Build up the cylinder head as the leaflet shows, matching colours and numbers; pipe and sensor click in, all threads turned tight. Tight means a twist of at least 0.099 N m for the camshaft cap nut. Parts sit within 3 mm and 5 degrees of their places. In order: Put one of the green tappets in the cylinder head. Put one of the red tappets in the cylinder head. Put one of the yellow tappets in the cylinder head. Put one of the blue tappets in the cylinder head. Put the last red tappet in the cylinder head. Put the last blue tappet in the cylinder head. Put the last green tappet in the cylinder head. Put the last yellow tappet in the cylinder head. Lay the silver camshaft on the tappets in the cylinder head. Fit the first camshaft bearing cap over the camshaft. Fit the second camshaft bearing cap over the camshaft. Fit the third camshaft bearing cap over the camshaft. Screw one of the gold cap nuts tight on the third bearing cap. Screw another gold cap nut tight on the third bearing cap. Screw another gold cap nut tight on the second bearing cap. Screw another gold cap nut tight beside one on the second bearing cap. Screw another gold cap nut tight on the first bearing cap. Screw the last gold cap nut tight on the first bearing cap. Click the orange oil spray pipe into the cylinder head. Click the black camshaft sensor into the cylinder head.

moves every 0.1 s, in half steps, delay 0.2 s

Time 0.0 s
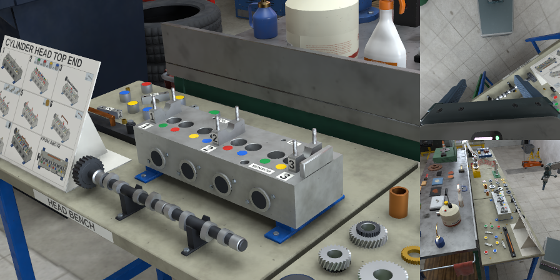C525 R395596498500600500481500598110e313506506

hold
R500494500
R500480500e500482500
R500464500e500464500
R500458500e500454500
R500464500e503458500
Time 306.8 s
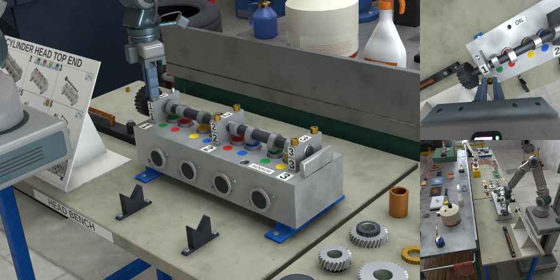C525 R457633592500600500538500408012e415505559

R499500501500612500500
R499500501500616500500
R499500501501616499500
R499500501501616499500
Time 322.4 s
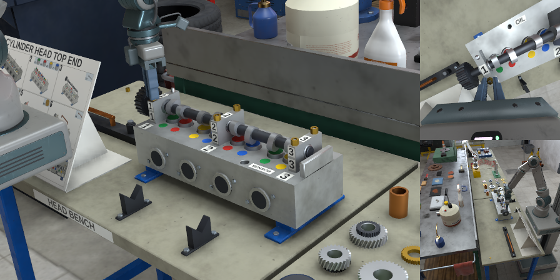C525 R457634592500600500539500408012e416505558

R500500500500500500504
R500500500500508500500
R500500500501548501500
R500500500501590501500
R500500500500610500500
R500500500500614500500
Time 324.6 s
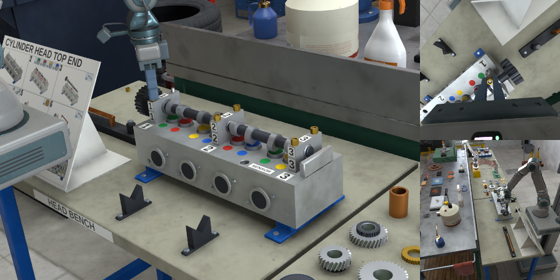C525 R457634592500600499493501600012e408503581

R500500500500616500500
R500500500500616500500
R500500500500616500500
R500500500500616500500
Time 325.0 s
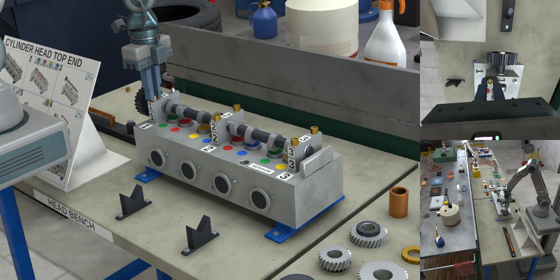C525 R457634592500600499561501579012e407503586

R500500500500616500500
R500500500500614500500
R500500500500614500500
R500500500500616500500
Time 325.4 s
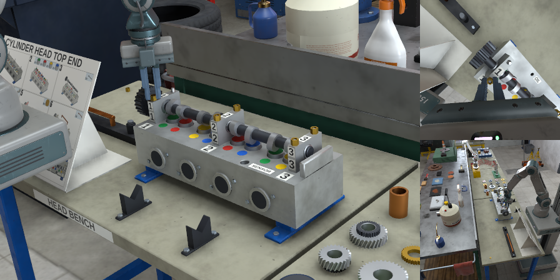C525 R457634592500600499600500497012e405504592

R501500501500616500500
R501500501500610500500
R501500501500586500500
R503500500500558500500e495504513
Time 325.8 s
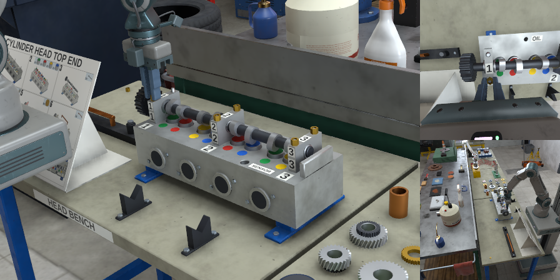C525 R457634592499600500572500431012e404506599

R501500499500530500500
hold
R500500500
hold
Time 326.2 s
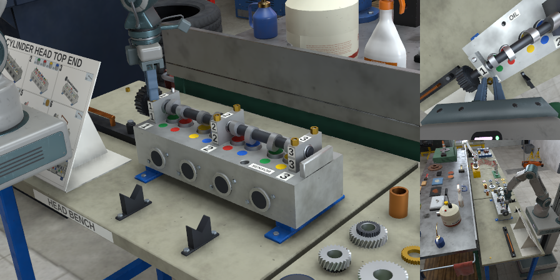C525 R457634592499600500525500403013e403507603

R500500500499502499513
hold
hold
hold
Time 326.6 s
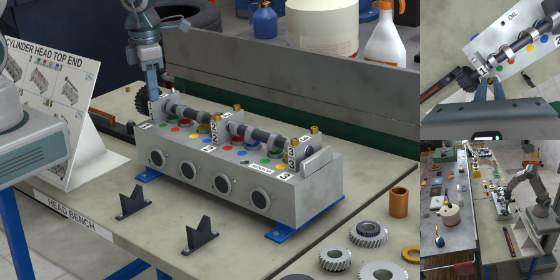C525 R457634592500600500524500403025e402507603

hold
hold
R497472508501492501506
R492448524500480500500
R483452558500452500500
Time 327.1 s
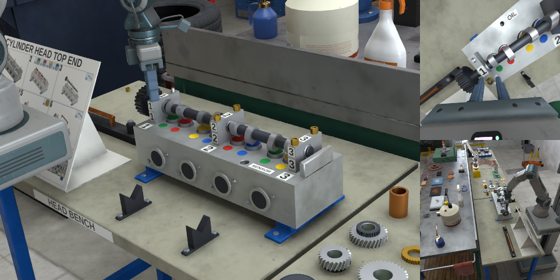C525 R457634592500600500524500403027e402507603

R474474591500426500500
R469496610500414500500
R466508612500410500500
R466516612500410500500
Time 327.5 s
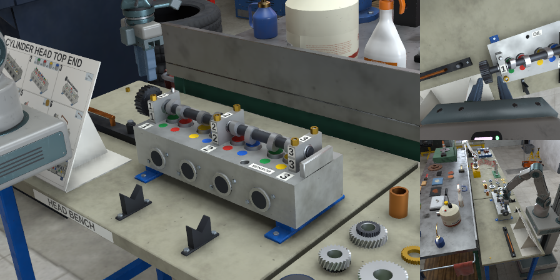C525 R454626606500600500560500420032e394503600

R467522611500410500500
R467526611501410501500
R467528608501410501500
R467530608501412501500
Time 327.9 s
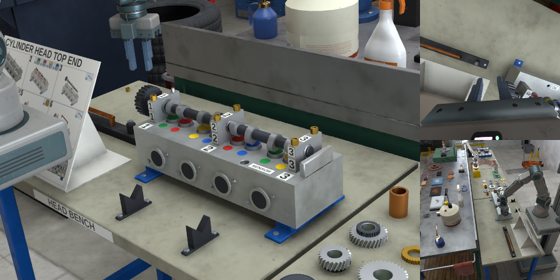C525 R447629630500600499596500473032e392505605

R467532608500414500500
R467534608500414500500
R467536608501412501500
R469538607501412501500
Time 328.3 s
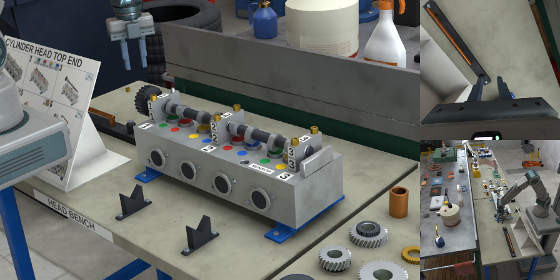C525 R441636652500600498593500536032e394511615

R469538604503414500500
R468540605503416500500
R469542604501416501500
R470544605500414500500
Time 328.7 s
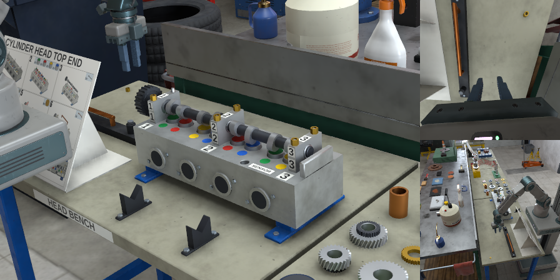C525 R435644675500600499553501585032e397520626

R472544604501416499500
R469546604503416500500
R469550601501418501500
R472554598500420500500
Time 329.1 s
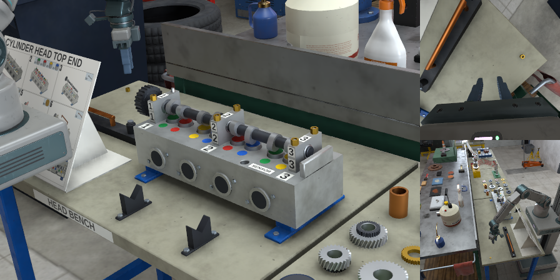C525 R429653697501600499495501600032e400534638

R473556594500424500500
R477556574501438499500
R484552553503456500500
R492530527503478500500
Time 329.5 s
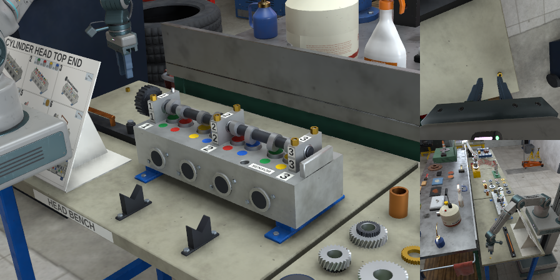C525 R424663715500600498446502584032e403553648

R500510508500492500500
hold
hold
hold
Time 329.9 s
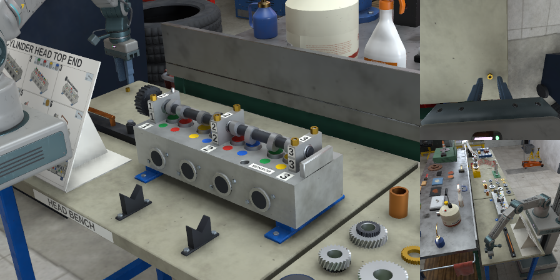C525 R422670723501600499430501571032e403563652

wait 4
R501514499501498501500
R500530500503496500500
R500534500
R499526499500498500500
